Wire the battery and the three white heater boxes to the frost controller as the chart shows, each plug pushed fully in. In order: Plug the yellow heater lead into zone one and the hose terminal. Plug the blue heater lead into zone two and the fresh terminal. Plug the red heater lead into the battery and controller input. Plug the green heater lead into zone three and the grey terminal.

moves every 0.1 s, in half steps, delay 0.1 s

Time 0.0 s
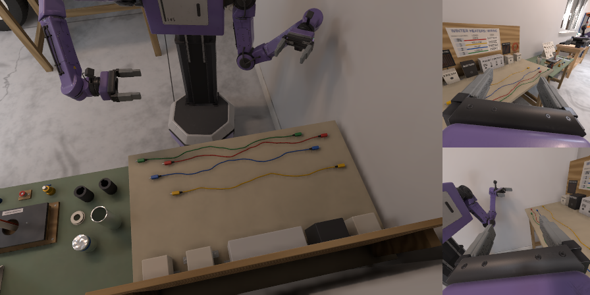C563 R427688410599507513513500401094e356639472 L563690444448507415417518553094e530744497

hold
B500500496
B500500486
B500500471
R496500501 B500500457
R494500501 L496498499 B500500445
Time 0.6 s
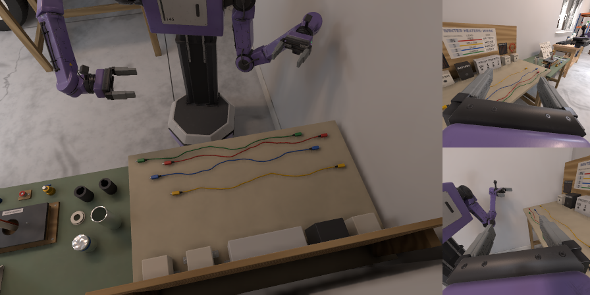C563 R418688413600507506506500400094e352640480 L556691436441507419421518559094e527744492

L496498499 B500500436
B500500429
R498500502 L498500500 B500500426
B500500425
B500500428
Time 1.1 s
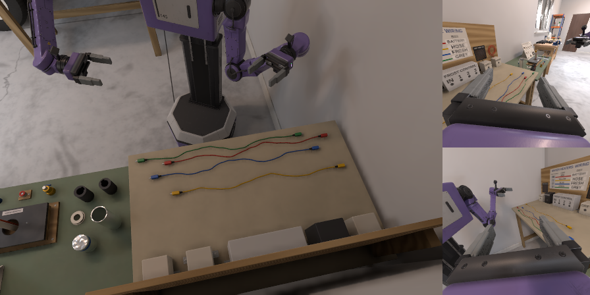C563 R387688429598507480480500402094e341640511 L526690415423507437439518577094e514744476

L500500500 B500500433
B500500442
B500500452
R503498497 L504500499 B500500465
B500500479
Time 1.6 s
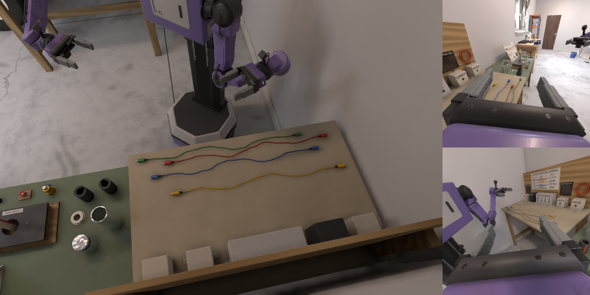C563 R367688446592507461460500408094e339640535 L501690404412507454456518588094e501744467

R503500497 L504500501
R503500497
hold
L502500500
hold
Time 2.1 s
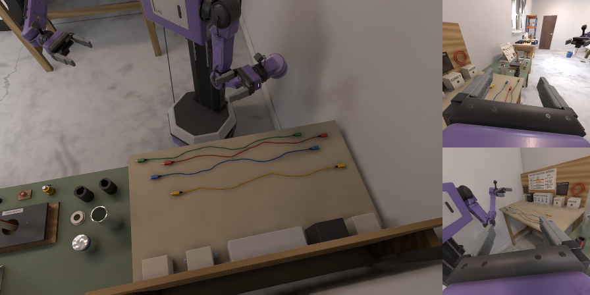C563 R367688446591507459459500409094e339639536 L500690404411507455457518588094e500744466

hold
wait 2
L502498500
L505494497498496502500
L511488494497494505500
L516482490495490507500
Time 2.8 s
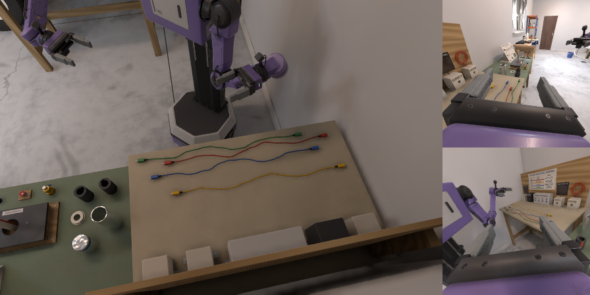C563 R366688446591507460459500409094e339640536 L501689403412506453455518587094e499744465

L522478487496486509500
L528474486495482513500
L536468484494480518500
L541464483492478520500
L549460481492476522500
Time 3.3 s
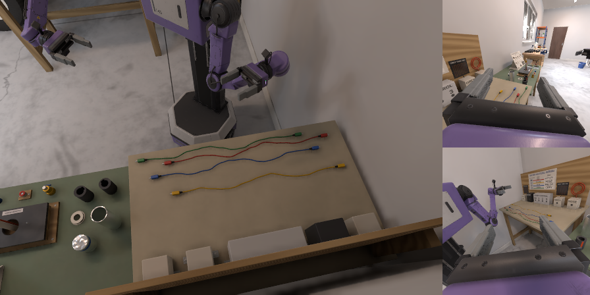C563 R366688446591507460459500409094e339639536 L508683400419493441441516579094e494741459

L556460482491472526500
L562458485493470532500
L569460487491470537500
L574464491492468540500e450452445
L580470493493468544500e447442442
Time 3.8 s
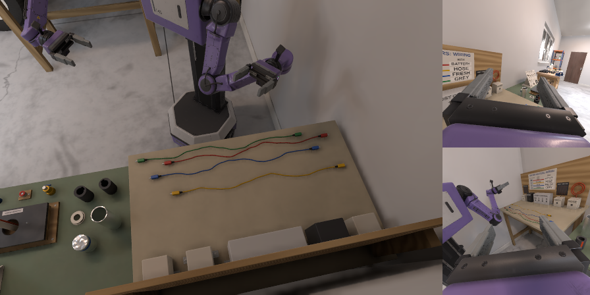C563 R366688446591507459459500409094e339640536 L523674397439471426422502563094e485733448

L583478497492468551500
L586486500493470555500
L584498503494470560500
L582508503495474564500
L576522502496476570500e447400454
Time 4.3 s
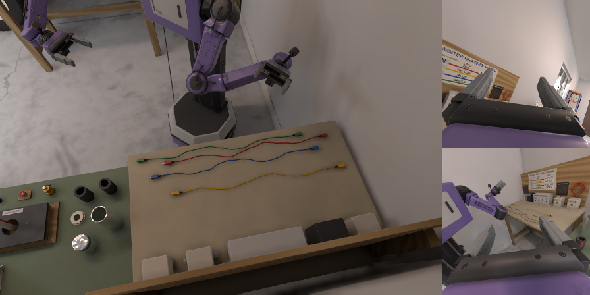C563 R366688446591507459459500409094e339639536 L543671397478448418416468544094e473717436

L567536500497480574500e450388457
L554550497498484578500e452380465
L539560492497490580500e457376472
L519568486497494582500e464372483
L506572478497496584500e470366492
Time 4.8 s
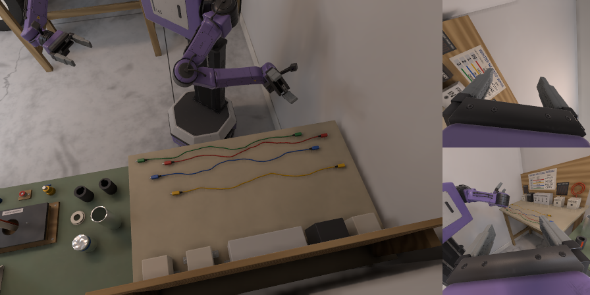C563 R366688446591507460459500409094e339640536 L555683396522446419447424537094e463689428

L501578477498496588500e485358495
L509586484499490592500e507360496
L515600495500484598500e528356496
L509614502504480605500e546360505
L482624504505482609500e559356510
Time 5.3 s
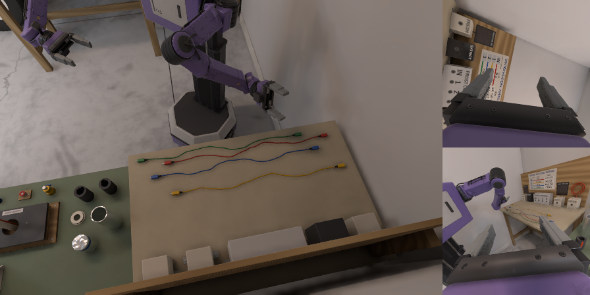C563 R366688446591507460459500409094e339640536 L556705393561477424512408537094e465657427

L447626499504484614500e570360522
L406618491502488616500e578366532
L368604483502494616500e587376543
L332580478502500616500e593386554
L303550476502504616500e601398562
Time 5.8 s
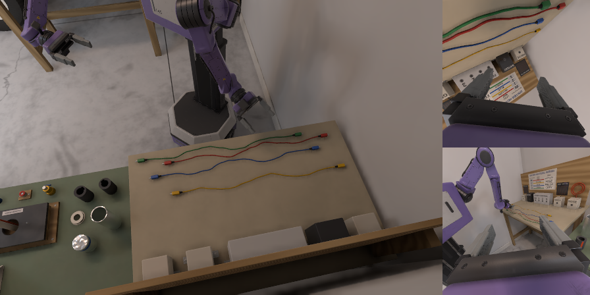C563 R366688446591507460459500409094e339640536 L533731391559539429579453540094e483628435

L275518480502508618500e610412567
L252496489502504624500e626438553
L271494497503488622500
L320504501505468609500
L373514500510452596500e610556452
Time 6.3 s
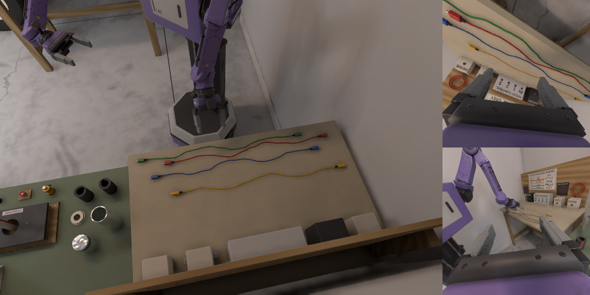C563 R366688447591507460459500409094e339640536 L481733389507572431582536546094e509617442

L405516498514444587500e604570449
L423508496517442582500e599578457
L437498491518440576500e591580466
L450490488519438572500e584580474
L462486484520438567500e578582481
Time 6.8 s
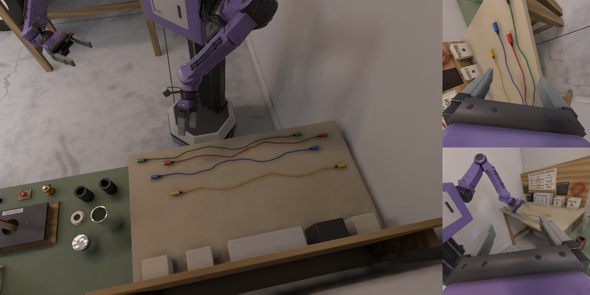C563 R366688447591507459459500409094e339640536 L462733387488578439517562577094e530634433

L473484477521440563500e571580489
L482482473520442557500e567576496
L492480473519444553500e558572502
L499478476519448549500e553568507
L505478474518452545500e547564510
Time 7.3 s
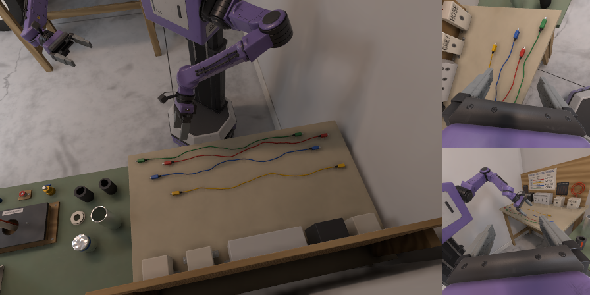C563 R366688446591507460459500409094e339640536 L458728381478580444453541578094e545651432

L509482476517456541500e539558512
L513484475516458537500e533550513
L516486478515462534500e532546516
L516488480514468528500e528542515
L517490484511472522500
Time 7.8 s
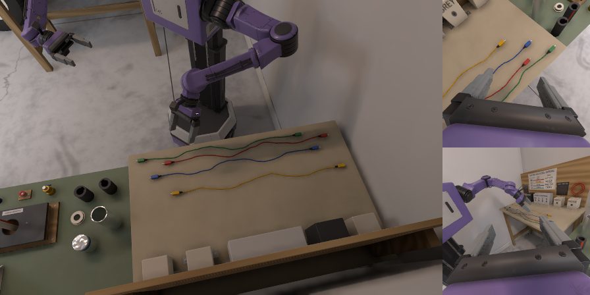C563 R366688446591507460459500409094e339639536 L461725376472580447421513561094e553663435

L516494486510476518500
L512494489507482515500
L509496492504488511500
L505498495503494505500
hold
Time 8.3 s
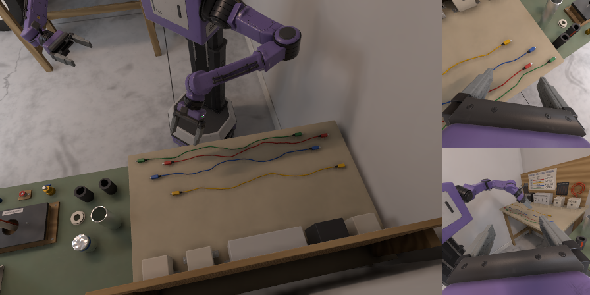C563 R366688446591507460459500409094e339639536 L464723374470580448413500550094e556668437

L500498500500498500500
hold
L500500500
hold
hold
B503500505
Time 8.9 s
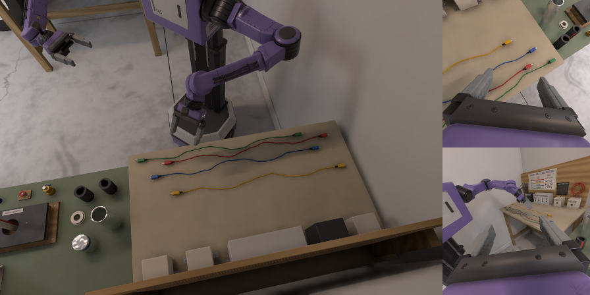C563 R366688446591507460459500409094e339639536 L464723373471580447413500549094e555667437

B509500513
B515500523
L501502496 B522501532
R501502494 B528501542
B533501549
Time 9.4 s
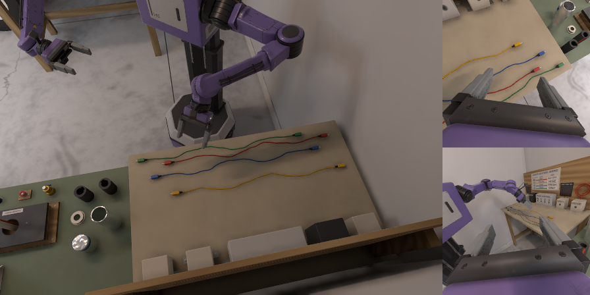C563 R371688430595507468468500405094e335639517 L475723367476580445408500540094e560668439

R503500495 L502502498 B538502556
R502500498 L502502500 B542503564
B546503569
B549503572
B552504577
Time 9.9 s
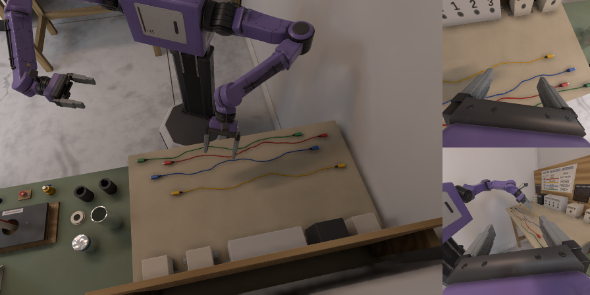C563 R388688391599507492492500400094e332639467 L504723354490580441402500517094e570668445

L502500500 B554504581
R504500499 B556504581
B556504581
B555504582
B553504580
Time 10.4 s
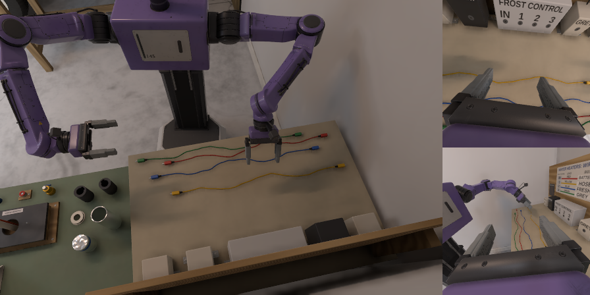C563 R423688348597507522522501402094e347639404 L545723349508580440401500487094e580668455

B552504577
B549504573
B546504568
B542503561
B537503553
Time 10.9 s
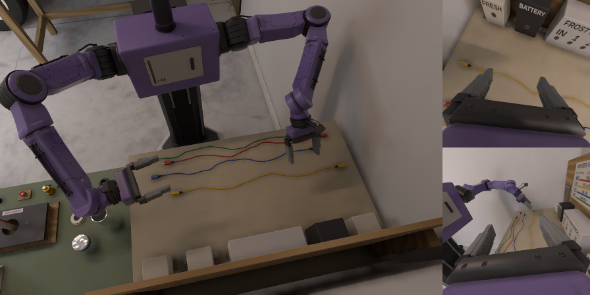C563 R463688322588507547548501412094e375639355 L580724355524580445408500461094e585668467

R497498503 B532502546
L497498503 B526502538
B520501528
L496498501 B514501520
R495498503 B508501512
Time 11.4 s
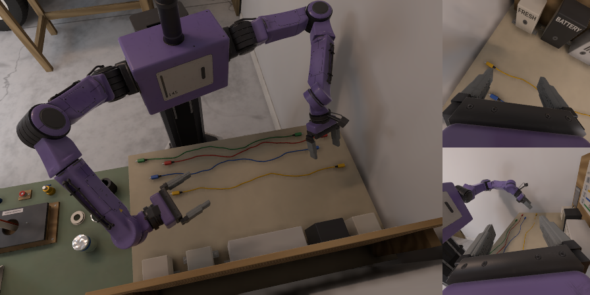C563 R485688313581507558559501419094e393639334 L597724360531580448414500449094e587668472

L496496499
hold
L498498500
hold
hold
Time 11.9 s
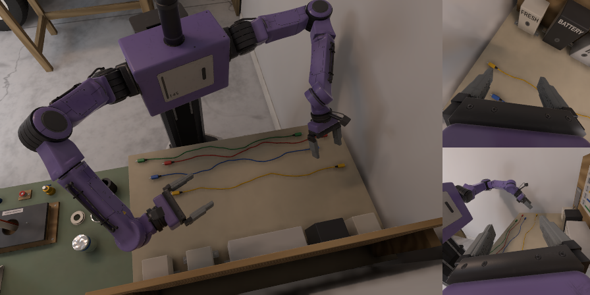C563 R485688313580507559559500419094e394639333 L597723361531580448414500449094e587667472

hold
hold
hold
hold
hold
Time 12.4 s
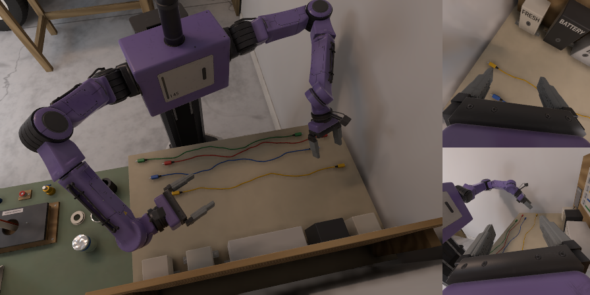C563 R486688313580507559559500419094e394639333 L597723361531580448414500448094e587667472

hold
R497508503496490499495 L506504507500490500490 B500500500
R493516508491480496490 L511510514500478500481
R492526510487470495500 L516516519500468500500
R492530510484464493496 L518518519500464500490
R490532510482462492500 L520520518500460500500
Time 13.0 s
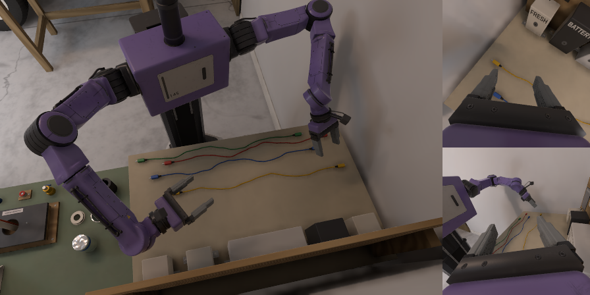C563 R484691314572509569570494428080e399644330 L599725364538580453423500437065e588666471

R488532511482462492495 L520522516500460500491
R488530513482462492500 L519522512500460498500
R488530513482462492495 L518522508500460498490
R488532513482462492500 L519524502500458500500
R488532511482462494495 L518526496500458500490
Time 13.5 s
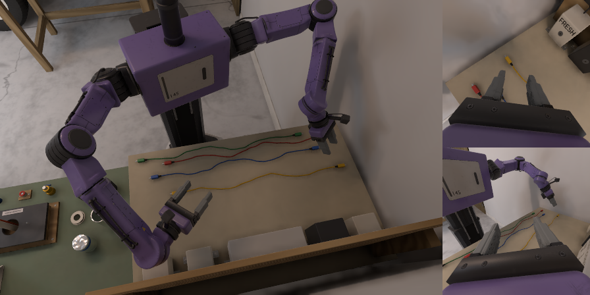C563 R482698317548517586587480455070e408652326 L604731367552579468447500415046e589659461

R488532511482462494500 L516526490500460500500
R488532511482462494495 L516526486500460500494
R488532513482460492500 L517526484500460500500
R489532515482460492496 L517528484500460500500
R490530512482462492500 L517528482500460500500
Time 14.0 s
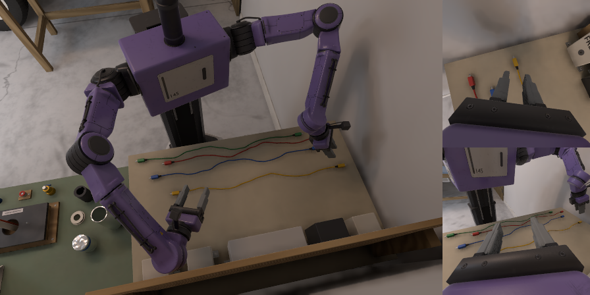C563 R479706319521528594595470488056e418657325 L608737364559579487478500402030e588655443

R488530513480462494495 L517528482500460500500
R488530513480462494500 L515528483500460500500
R488532513482462492495 L515526485500462500500
R488532513482462492500 L512522487500468500500
R488532513482460492495 L510518490500474500500
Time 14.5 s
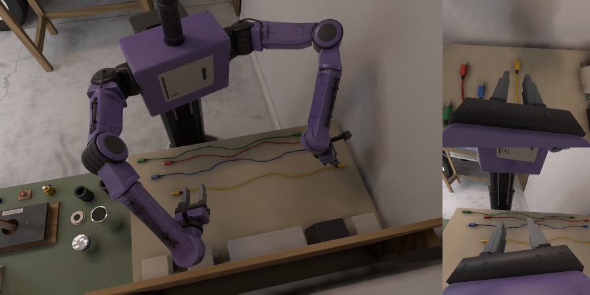C563 R476713322494541591591465522046e425658327 L612744360560579506510500401030e585658427

R488530513480460494500 L505510493
R488530513480462494495
R488530513482462492500
R488530511482462492496
R488532511482462492500
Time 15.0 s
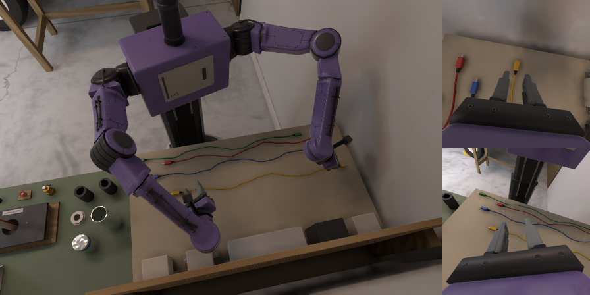C563 R474721325470555578577465554032e430655329 L613746359560579512519500402030e584659424

R488532511480462492500
R488532511480462492500
R488530511482462492500
R488530513482462492500
R488530513482462492497
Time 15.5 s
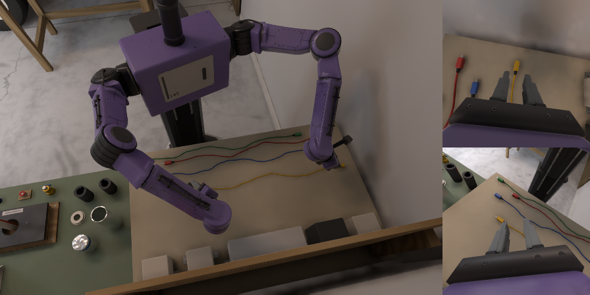C563 R471728327453568557554471579032e430652330 L613745359560579512519500402030e584659425

R488530511480460492497e492492500
R488532511480462492500e489496498
R488532511482462492500e489496498
R488530513482462492500e491498498
R488530511482462494500e491498498
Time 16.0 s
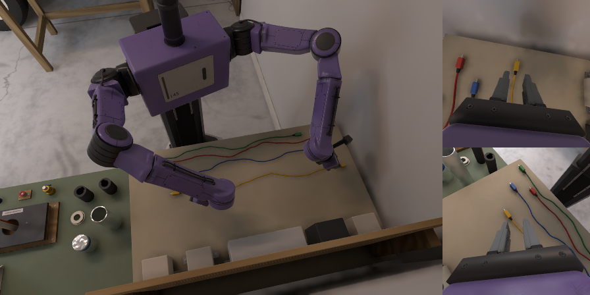C563 R468736330444577529525482595029e428651329 L613745359560579512519500402030e584659425

R490530512482462492500e493500497
R488532513482462492500e493500497
R488530513482462492500e491500498
R490526510484468493500
R493520508489476494500
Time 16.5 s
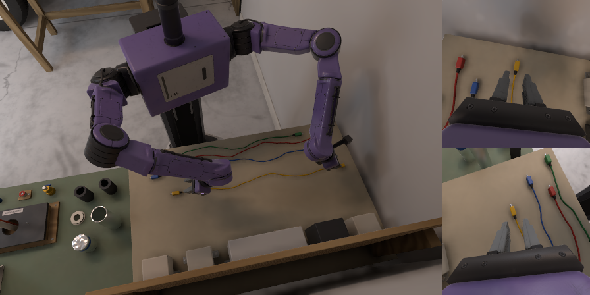C563 R465743333444583500493496600029e426651329 L613746359560579512519500402030e584659425

R497510503493486497500
R498504500
hold
hold
R479526496500498500500 L519526504
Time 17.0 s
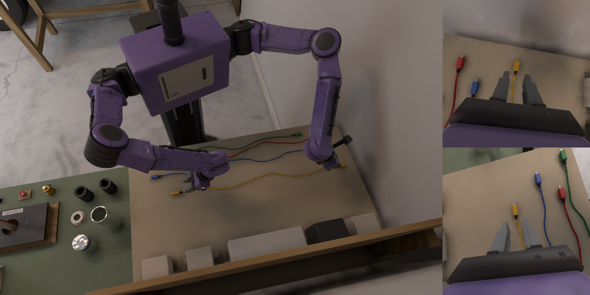C563 R465745333446584492485500599029e426651329 L613745359560579512519500402030e584659425

R460552492 L539550508500502500500
R451562490500496500500e470538482 L547560510
R460554492 L540550508
R468544494 L530538506498502498500
R477532497 L521530504
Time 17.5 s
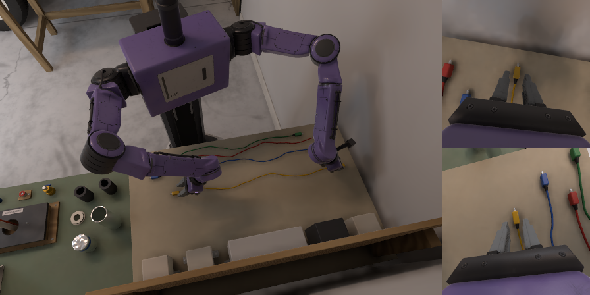C563 R457756331446584491483500599029e421658326 L621756361560579511518501402030e585666424

R485518499 L511518504
hold
hold
R498502500500500500471 L500500500500500500470
hold
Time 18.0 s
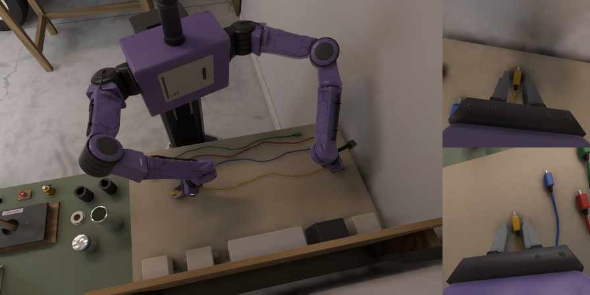C563 R454759331446584490483500598029e420659326 L623759361560579510517499402030e585667424

hold
hold
hold
hold
R500502498500498500500 L498496498500502500500
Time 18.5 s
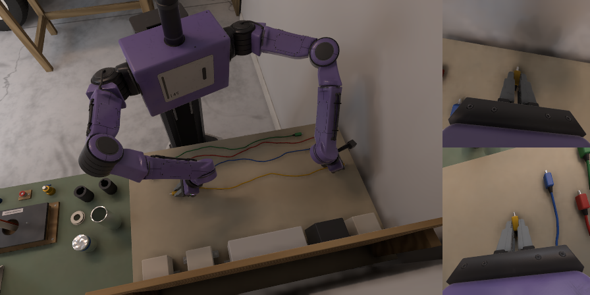C563 R454759331446584490483500598013e420659325 L623759361560579510517500402013e585667424

R496492491500490500500 L488478490500510502500
R494480483500478502500 L474454483498522502500
R493466475502468502500e478482501 L460430476497532503500
R490458473502460502500e467480501 L450424474497538503500
R490456471500458502500e461480500 L440432466498540502500
